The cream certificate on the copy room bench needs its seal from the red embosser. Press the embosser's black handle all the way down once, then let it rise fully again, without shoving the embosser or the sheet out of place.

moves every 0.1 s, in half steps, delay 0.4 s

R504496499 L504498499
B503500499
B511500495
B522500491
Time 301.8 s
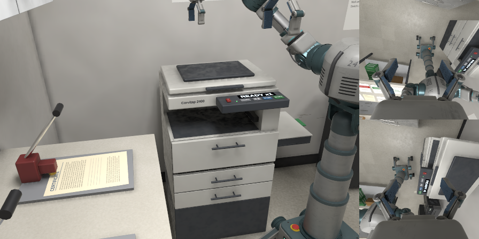C526 R515546567501600500468500595096e581525598 L559534439500600501468499595096e633513438

B533499487
B544499483
B552498479
R499500498 B559498476
B562498475
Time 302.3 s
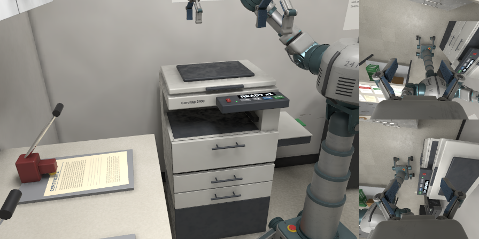C526 R509545568500600500470500596096e574526597 L550534439499600500470499595096e622513437

B566498473
B567498473
B565498474
B561498475
B557498476
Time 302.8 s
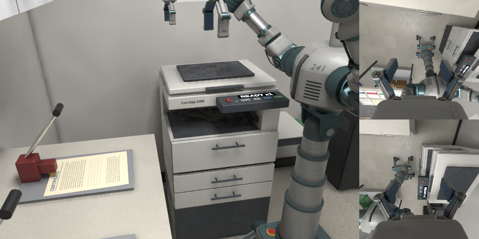C526 R482546573501600500479500598096e551526596 L511534441500600500479500598096e584513432

B551499479
B543499483
B533499487
B521499491
B510500496
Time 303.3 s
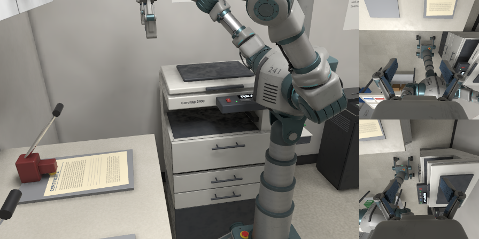C526 R456546581501600500488501599096e528525598 L473535447500600500488500599096e546513431

hold
hold
hold
hold
hold
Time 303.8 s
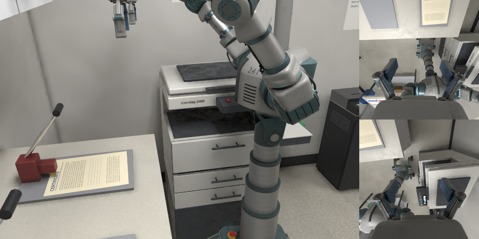C526 R448546584501600499491501600096e520525599 L461534450500600500491500600096e534513431

hold
hold
hold
hold
L482516506499500506486e483512498
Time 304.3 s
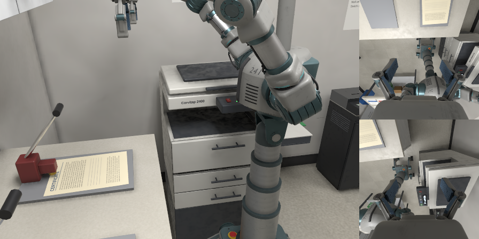C526 R448546584501600500491501600096e520526598 L462535449500600500491500600096e534513431

L461534518498498514472e474520490
L443550527498498520500e465528487
L431558531497498522465e459536489
L426562535497498525500e455538492
L424564536498496527486
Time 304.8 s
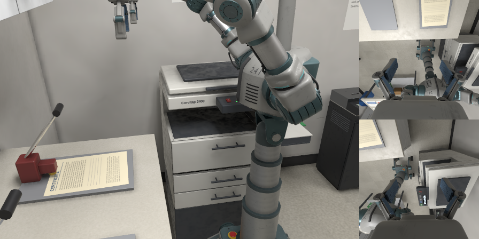C526 R449546584501600500491501600096e520525598 L458538452496600500490500600089e531515430

L426564535498496527500e462534510
L427562537498498527480e460536514
L427560537498498527500e460536521
L424562536498498527500
L424564536497498525500
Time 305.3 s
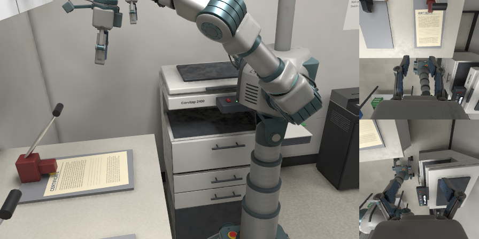C526 R449546584501600500491501600096e520526598 L437556461474597496487501599040e522523429

L427560534497498525500
L438552528497498522500
L453538521498498520500
L477518510
L496504501
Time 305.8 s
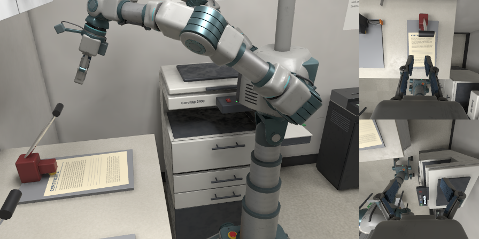C526 R449546584501600500491501600096e520526598 L416573472454588493485500599027e512533437

hold
hold
hold
hold
L505496496
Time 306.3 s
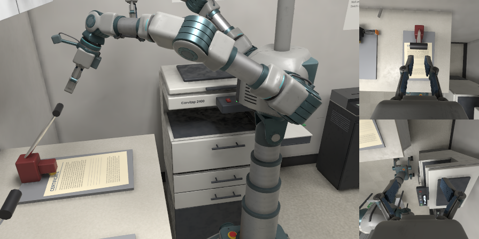C526 R449546584501600500491501600096e520526598 L410579475447584491484500599027e509536440

L508494494
hold
hold
hold
L473514495499500508500
L444530490498500517500e470550513
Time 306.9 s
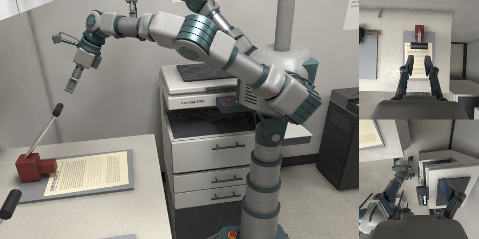C526 R449546584501600500491501600096e520526598 L410578475447584491484500599027e510536439

L429540487497500522500
L429540487497500522500
L446540489497500522500
L464540493497500522500e480542500
L483536495497502515500e484538490
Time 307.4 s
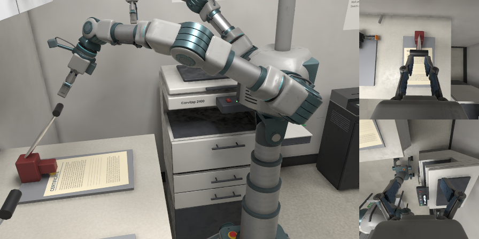C526 R449546584501600500491501600096e520525598 L400584473439578490484500599027e505543441

L500534497499502508500e489528486
L519532498499500508500e500506477
L537534502499500511500e505494468
L551550503499500511500e504500459
L559564504497500512500e500514457
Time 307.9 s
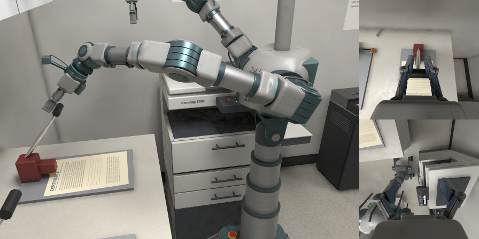C526 R449546584501600500491501600096e521525598 L391595472428569489484500599027e501552440

L561578506498500514500e497520467
L558590506497500515500e490538475
L549598505497500515500e481562479
L542604502497500515500
L531602501497500512500
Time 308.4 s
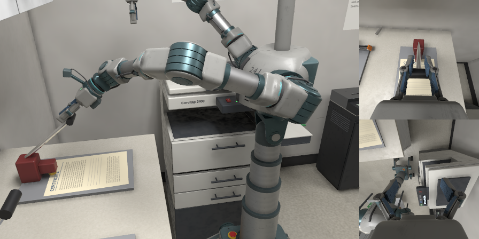C526 R449546584501600499491501600096e520525598 L402607474420558488484499599026e503550429

L523594500497500510500
L514582499498500504500
L509570498498500501500
L505558496
L502554496
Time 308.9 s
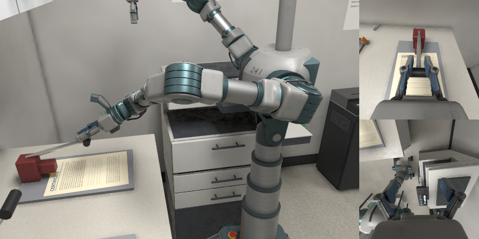C526 R449546584501600499491501600096e520526598 L411627475411544486484499599027e500563426

L500550497
L500548497
L500540497501500494497
L503540498501500494509
hold
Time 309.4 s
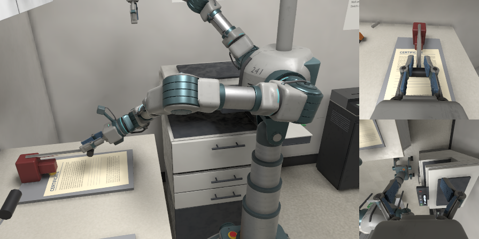C526 R450546584500600499491501600096e520526598 L412635475410541486484500599026e498569427

L503540498
hold
hold
L504520499499500493503
L506498498501500492500
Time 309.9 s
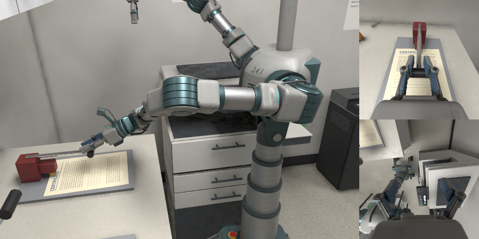C526 R450546584501600499491501600096e520526598 L412636475410541485484500599026e498570427

L503472498501502489500
L500456497503502485500
L492442496502500480500
L485436494501500479500
L475430494504500479500
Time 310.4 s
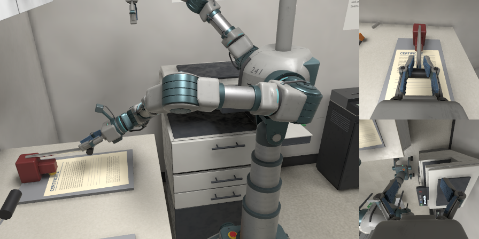C526 R449546584501600500491501600096e520526598 L411630475411544486484500599028e499565426

L469432493504500479500
L461434492502500480500
L457440493502500483504
L457448493503500485500
L459454494502500486511
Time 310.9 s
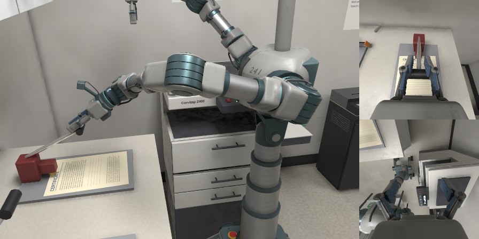C526 R449546584501600500491501600096e520526598 L403609474419558487484499599029e502554427

L475458497501500489500
L494458499502500493518
L520454502501500494500
L538448503499500493533
L559448504501500492500
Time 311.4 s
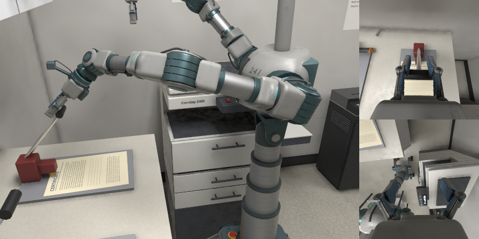C526 R448546584501600500491500600096e520526598 L390595471428568488484500599040e500556437

L576448506503500490531
L585444507503500490500
L584442510503500490500
L574446510501500492500
L559454507499500493500e522466496
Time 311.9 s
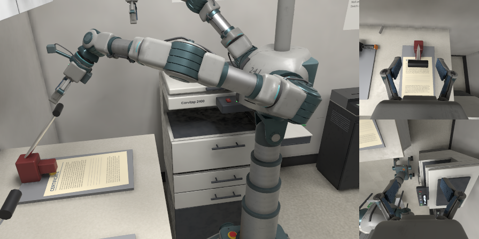C526 R449546584501600499491501600096e520525598 L401583474433573489484500599093e504546433

L535472503501500494500
hold
hold
hold
hold
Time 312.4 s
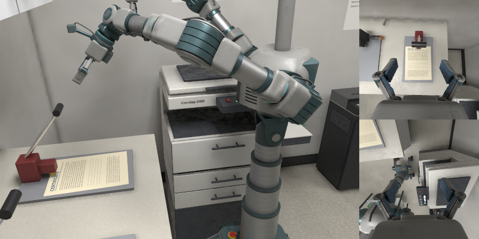C526 R449546584501600500491501600096e520525598 L418570476437577490484500599096e512535427

hold
hold
hold
hold
hold
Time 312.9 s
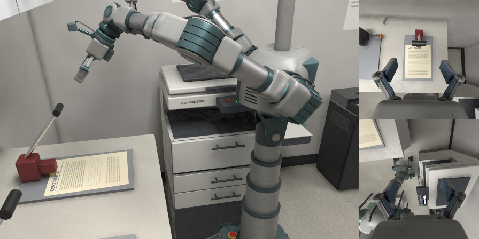C526 R449546584501600500491501600096e520525598 L418570476438578490484500599096e512536427

hold
hold
hold
hold
hold
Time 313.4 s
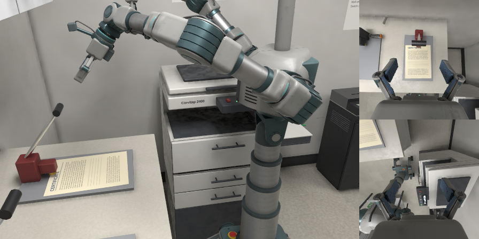C526 R449546584501600500491501600096e520525598 L418570476438578490484500599096e512536427

hold
hold
hold
hold
hold
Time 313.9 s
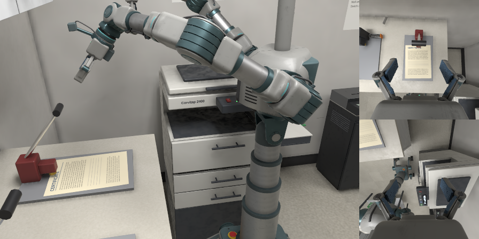C526 R449546584501600500491501600096e520525598 L418570476438578490484500599096e512536427

done
